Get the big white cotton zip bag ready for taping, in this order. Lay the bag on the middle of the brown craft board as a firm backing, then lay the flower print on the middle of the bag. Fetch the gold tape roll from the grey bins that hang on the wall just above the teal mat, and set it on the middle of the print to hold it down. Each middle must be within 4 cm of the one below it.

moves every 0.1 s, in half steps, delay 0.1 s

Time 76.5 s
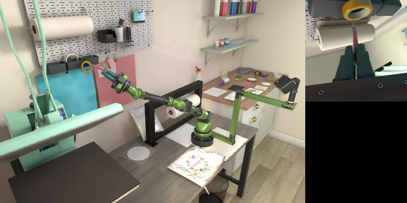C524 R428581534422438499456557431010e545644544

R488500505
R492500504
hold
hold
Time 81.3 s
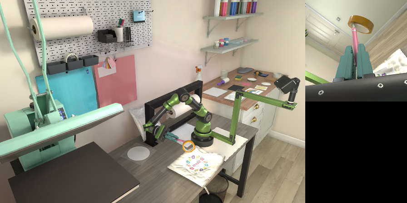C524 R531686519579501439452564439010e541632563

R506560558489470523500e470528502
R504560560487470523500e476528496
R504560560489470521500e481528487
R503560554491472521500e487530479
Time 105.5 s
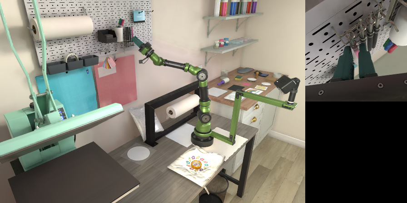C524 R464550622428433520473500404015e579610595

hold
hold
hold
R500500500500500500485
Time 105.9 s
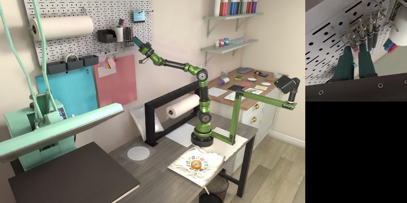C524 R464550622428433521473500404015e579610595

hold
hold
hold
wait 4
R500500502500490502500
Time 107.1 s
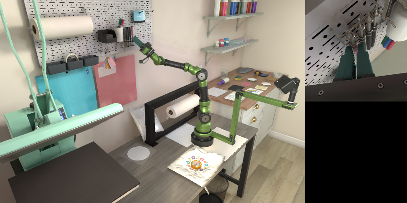C524 R464550622427433510487500401010e578610595

R500502502500456500500
R500502502500462500500
R500500500500470500500
R500500500500482498500
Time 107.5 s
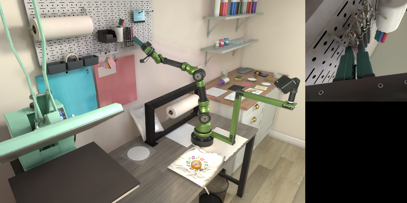C524 R464550623427433487517500401010e573611597

hold
hold
hold
R500500500498500500510
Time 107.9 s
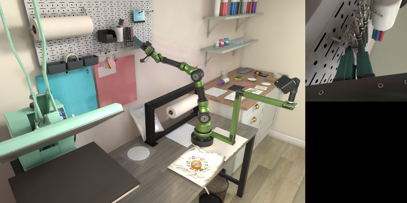C524 R464550623428433482525500403010e571611598

R500500500498500500507
hold
hold
hold
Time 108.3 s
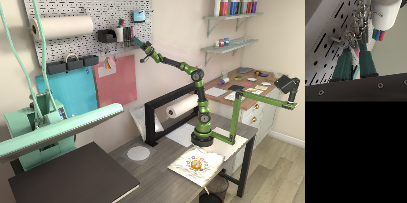C524 R464550623428433482525499403017e571611598

hold
R506500502
R518500505
R532502506
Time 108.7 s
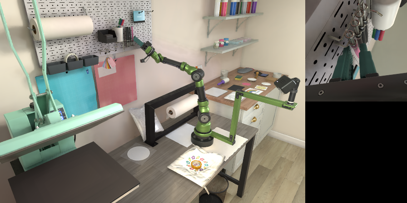C524 R465550623428433482525499403017e572611598

R540504505502502500500
R550508497502506498500
R557520482502512496500
R558528470500516494500
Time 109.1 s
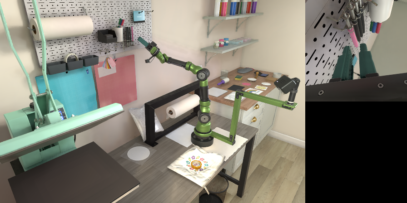C524 R475552623427434484521500402017e581610597

R558532468500518492500
R552528471501516492500
R541524475502512494500
R523516485502508496500
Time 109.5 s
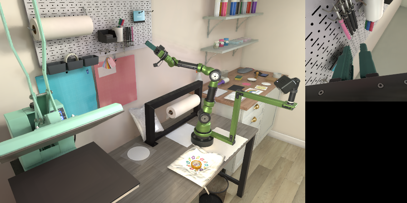C524 R487558617422438493509500400017e601611594

R510506493
hold
hold
hold
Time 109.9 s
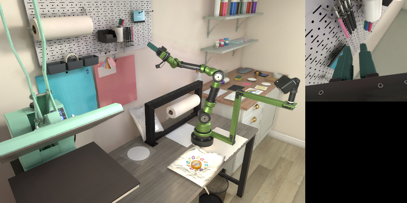C524 R489559616421439495507500400017e606612593

R501514488500504494540
R502532476499510488540
R504550464499514482540e541512485
R503564456499518476540e547516481
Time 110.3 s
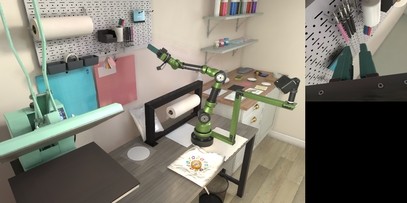C524 R489564613418443499502499400017e609612592

R505570448498520472540e544518467
R505568450498520472540e535518450
R503558458499516476540e523516448
R502544468499512482537e516512465
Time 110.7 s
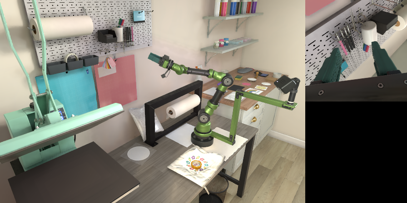C524 R491578602409460511488499401064e618616585

R501524482
R500508494
hold
hold
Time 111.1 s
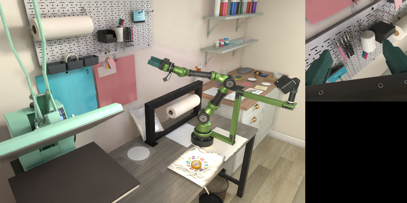C524 R491583599407465515484500401094e620618580

hold
hold
R500500500500500498500
hold
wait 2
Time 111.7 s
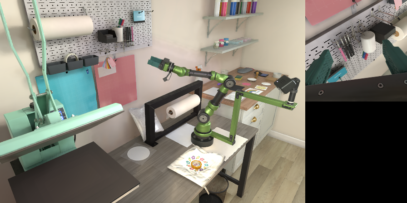C524 R491583599407466515484500401094e620618580

hold
hold
hold
hold
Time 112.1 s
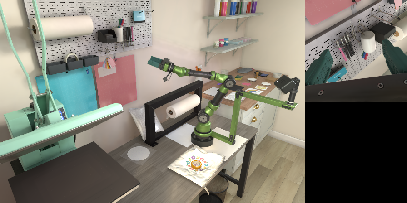C524 R491583599407466515484500401094e620618580

hold
hold
hold
hold
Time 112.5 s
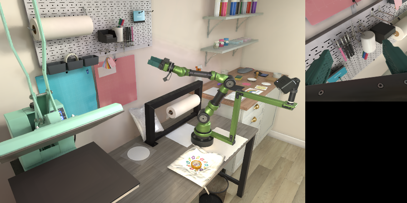C524 R491583599407466515484500401094e620618580

done
